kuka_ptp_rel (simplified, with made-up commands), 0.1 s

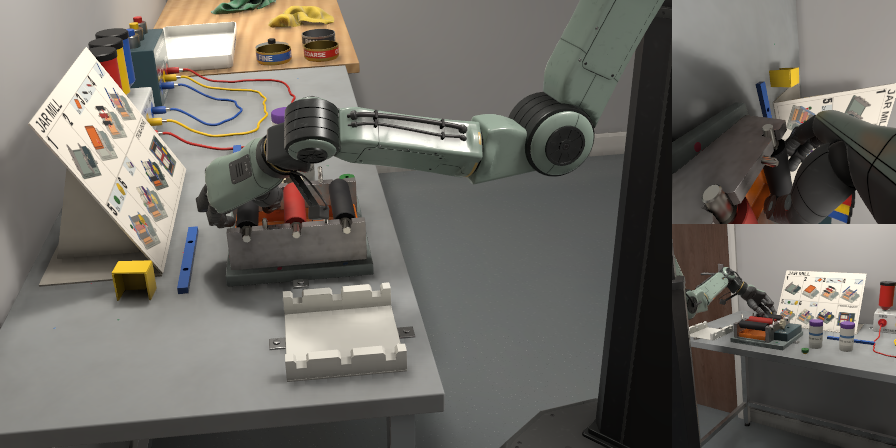R joints 32 20 85 -43 -74 -11, 490 -462 83, -53 -52 -67, 76 -64 -11, 45, tips 20 24 148, 31 88 150, 8 89 150, -14 50 74. Torso joints 667. Base. Camera 1210 492 646, -62 -65 -45, -70 71 -5

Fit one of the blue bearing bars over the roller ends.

PTP_REL {A1 -0.51, A2 0.23, A3 0.37, A4 -0.13, A5 -0.78, A6 -0.06}
GRIP(35.0)
SET_thumb({thumb_x -0.1, thumb_y 4.6, thumb_z 0.0})
SET_index({index_x -0.3, index_y -3.9, index_z -0.3})
SET_middle({middle_x 0.3, middle_y -3.8, middle_z -0.3})
SET_ring({ring_x 0.0, ring_y -0.5, ring_z 1.1})
